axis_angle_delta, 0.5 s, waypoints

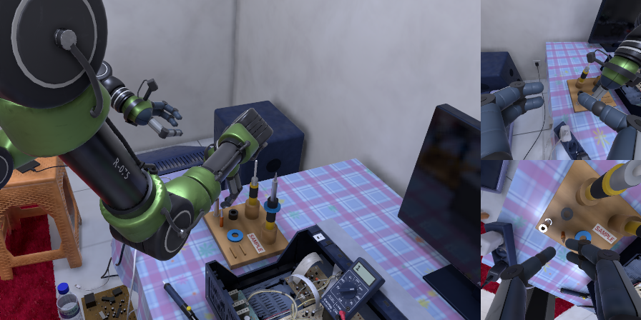R 530 31 114, 0 0 -100, 41 -91 0, 15, tips 0 -16 145, 12 15 146, -12 15 146. L 518 186 252, 76 -41 -50, -47 -88 0, 46, tips 0 32 130, 12 -31 131, -12 -31 131. Base. Camera 14 -601 800, 55 61 -57, 76 -65 5

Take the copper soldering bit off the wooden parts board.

right position: 0.1 0.0 -6.2; gripper: 1.5; thumb: 0.0 0.0 0.0; index: 0.0 0.0 0.0; middle: 0.0 0.0 0.0
left position: 0.0 0.0 -0.3; rotation: 0.57 -0.15 -0.81 0.1; gripper: 4.6; thumb: 0.0 0.0 0.0; index: 0.0 0.0 0.0; middle: 0.0 0.0 0.0
base: 0.0 0.0 0.0
